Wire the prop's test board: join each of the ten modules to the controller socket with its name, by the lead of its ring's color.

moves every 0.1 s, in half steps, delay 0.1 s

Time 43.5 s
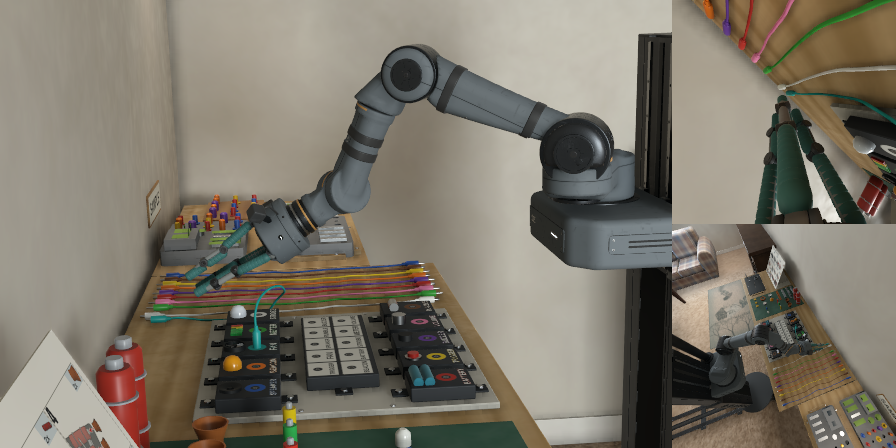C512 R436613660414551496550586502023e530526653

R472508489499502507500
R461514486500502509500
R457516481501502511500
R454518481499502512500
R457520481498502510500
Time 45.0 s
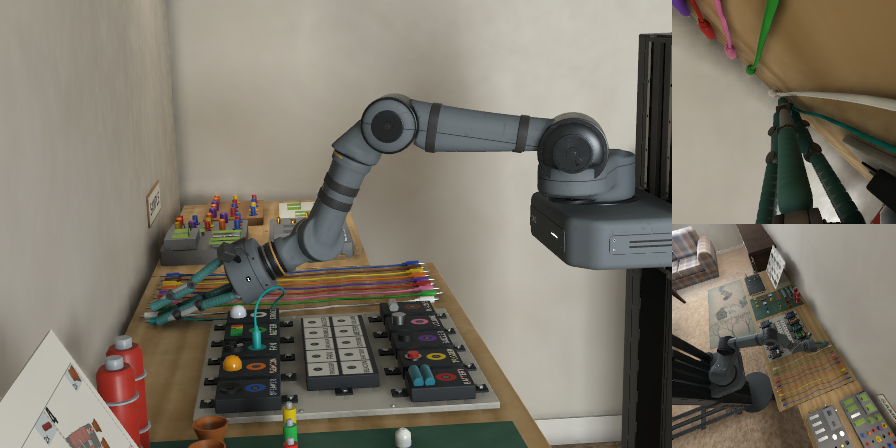C512 R420624653408540498540592501015e520546648

hold
R499510503
hold
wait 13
R502478499500500496500
R503444496500500491500
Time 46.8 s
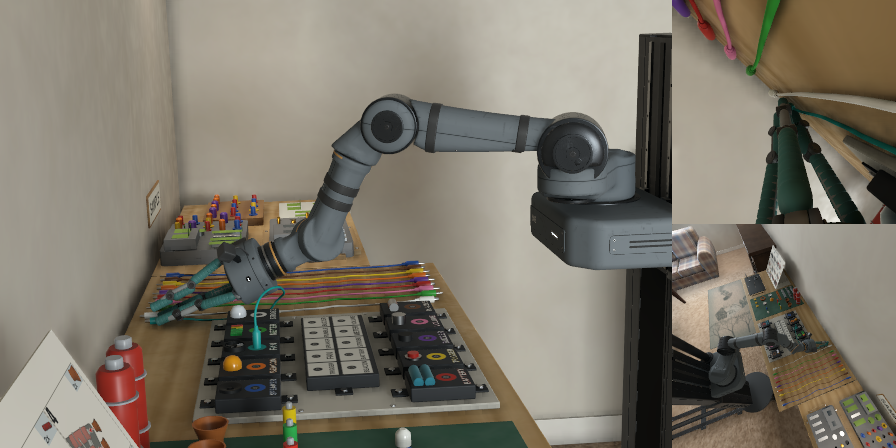C512 R420623653409541498541591501015e521544648

R506410490501498488500
R512400485501494484500
R520406477500486478500
R524418472503480474500
R528442470503474476500
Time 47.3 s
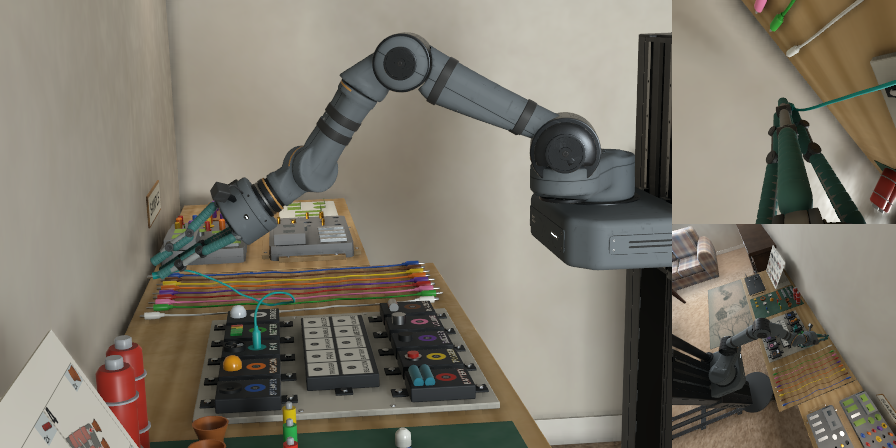C512 R424598648418556491556583506015e527515647

R529466469503470476500
R528482468503466476500
R531488468504466478500
R532490470505468479500
R532490470506468481500
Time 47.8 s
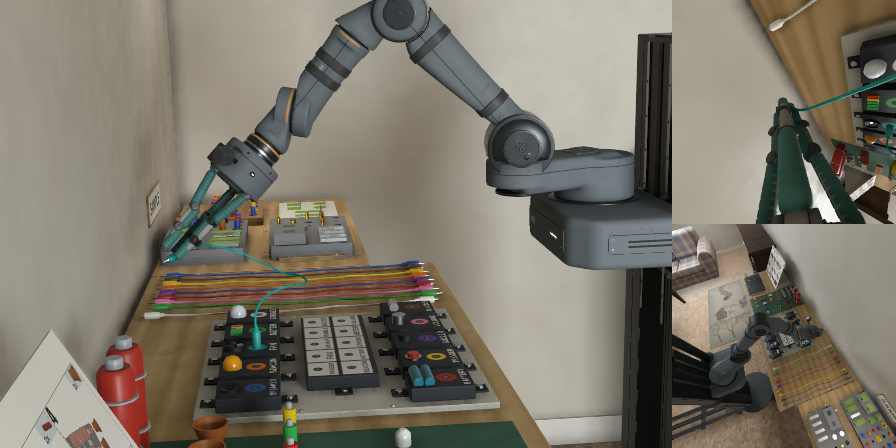C512 R432592639436572474566569528015e525501657

R529490469506468481500
R531490468508468480500
R534490469512468480500
R533490468513468482500
R530490467514468484500
